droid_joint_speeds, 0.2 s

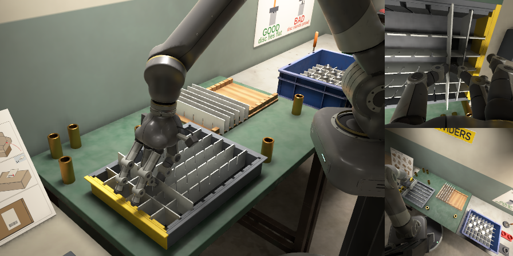R joints 1 26 12 115 -9 39 -53, 559 111 934, 8 11 -99, 61 78 14, 0, tips 0 -10 175, 30 95 176, 0 9 177, -30 94 177. Torso joints 768. Base. Camera 433 822 1501, 5 -86 -51, -100 -7 2

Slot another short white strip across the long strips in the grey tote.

[-0.01, 0.08, -0.01, 0.02, 0.01, -0.11, 0.04, 1.00, 0.000, 0.000, 0.000, 0.000, 0.000, 0.000, 0.000, 0.000, 0.000, 0.000, 0.000, 0.000, 0.000, 0.000, 0.000, 0.00]
